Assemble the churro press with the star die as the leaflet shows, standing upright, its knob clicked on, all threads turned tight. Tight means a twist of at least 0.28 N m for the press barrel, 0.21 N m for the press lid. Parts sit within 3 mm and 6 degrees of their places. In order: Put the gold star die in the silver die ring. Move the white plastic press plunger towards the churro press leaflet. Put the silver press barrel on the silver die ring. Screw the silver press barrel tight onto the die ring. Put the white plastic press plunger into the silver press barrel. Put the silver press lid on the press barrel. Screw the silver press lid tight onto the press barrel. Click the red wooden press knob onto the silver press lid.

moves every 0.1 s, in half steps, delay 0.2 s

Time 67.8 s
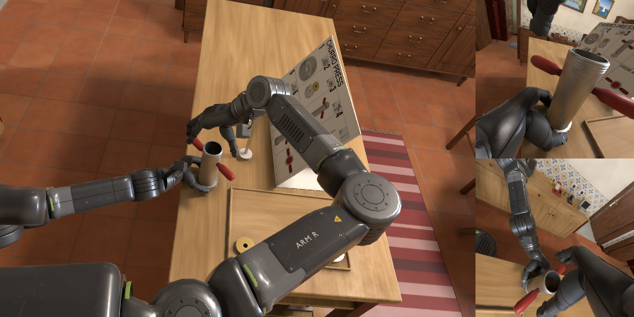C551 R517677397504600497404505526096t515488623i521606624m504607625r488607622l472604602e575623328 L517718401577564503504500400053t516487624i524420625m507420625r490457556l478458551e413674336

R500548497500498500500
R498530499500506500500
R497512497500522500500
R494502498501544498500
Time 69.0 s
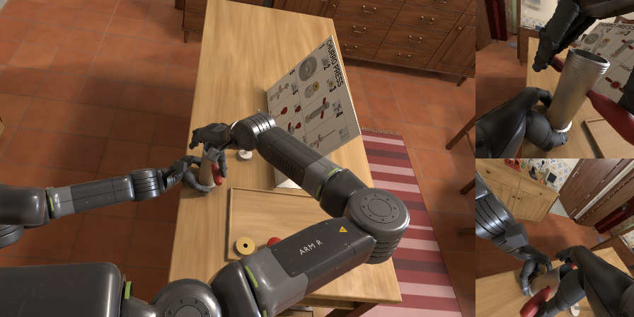C551 R516690398500600500438500578096t514487622i521606624m504607625r489608622l472604602e579624321 L517718401577564503503500400053t516487624i525420625m507419625r490457556l478458551e413674336

R499496502500524500500
R499496502500516500500t505502501
Rt506503501r496499501
Rt507503501
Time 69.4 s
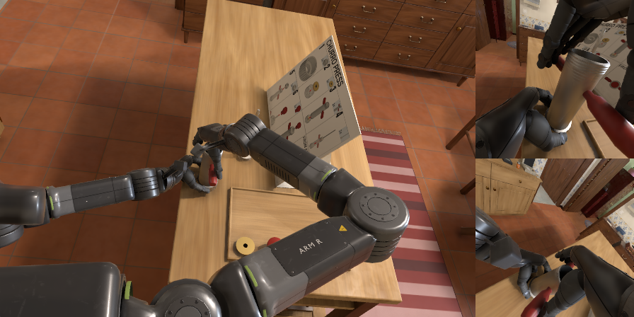C551 R515690399500600500453500588096t511486622i521606624m504607625r490607621l472604602e578624322 L517718401577564502503500400053t515487624i525420625m508419625r490457556l478458551e413674336

Rt507503501
R498498499501504498500t507504501r495498500
Rt507504501
Rt507505501
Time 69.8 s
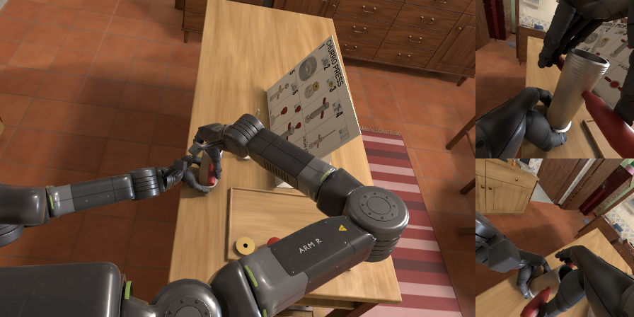C551 R515690399500600500454500589096t513487622i521606624m504607625r489607622l472604602e578624322 L517718401577564501502499400053t514487624i525420625m508419626r490457556l478458551e413673336

Rt507505502r495499501
Rt506505502r495498501
R500496500500500500500t506504501 Lt505471494i497516498m499516497
R500494497500494500500 Lt501495500i499503500m500503500
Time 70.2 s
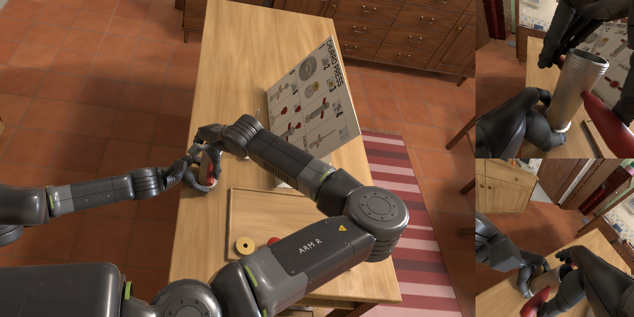C551 R515690399500600500454500589096t515488623i521606624m504607625r488607621l472604602e578624322 L517718401577564501502499400052t514487624i525420625m508419626r490457556l478458551e413673336

R500486497500488500500 Lt500501500i500499500m500499500
R500468497500486500500t504504501 Lt500501500i500499500m500499500
R498450499500488500500e504484490 Lt500501500i500498500m500498500
R497438497t497498500r501500500 Lt500501500i500498500m499497500
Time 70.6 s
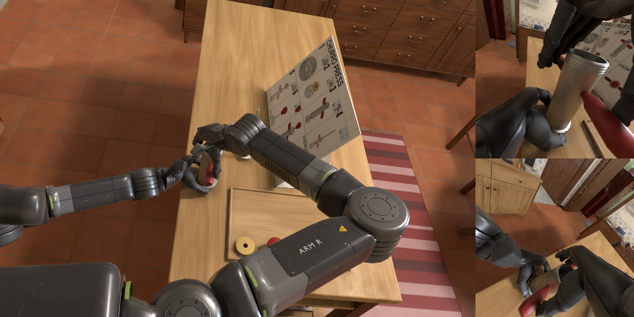C551 R515689399500600500449500586096t519491623i521606624m504607625r485607622l472604602e578624322 L517718401577564502502499400056t514489624i525419626m508418626r490457556l478458551e413674336

R497438497t495496499r502501500 Lt501507500i500493500m499492500r500501502l500501501
R497450497r502501500 Lt501511499i499489499m498485499r500501504l500501503
R498468499t497498500r502501500 Lt501511500i499488500m497481499r500503505l501503504
R498484499 Lt501506500i499494500m497484499r500501506l501501505
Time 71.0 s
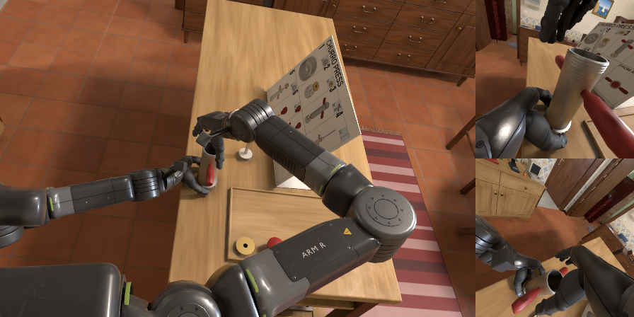C551 R515677399500600500445500583096t517489623i521606624m504607625r485607622l472604602e579621320 L517718401577564503503500400066t514494624i525413626m508413626r490458557l478459552e413675336

Rr501500500 Lt500501500i500499500m497489499
Lt500499500i500502500m497494499r500500504l500500503
Lm497497500
Lm497500500r500500502l500500502
